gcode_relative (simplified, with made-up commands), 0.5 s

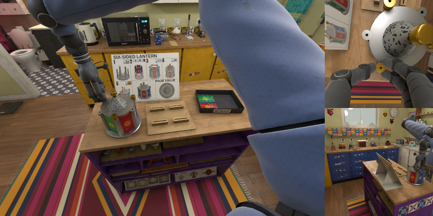R 681 185 168, -5 -10 -99, -100 -1 6, 11, tips 0 -17 176, 15 17 177, -15 16 177. Camera 138 -17 554, 72 -13 -68, -18 -98 0

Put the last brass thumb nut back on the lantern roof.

G91 G1 X-1.3 Y-2.8 Z0.2 A-0.8 B-5.3 C-49.0 S0.0
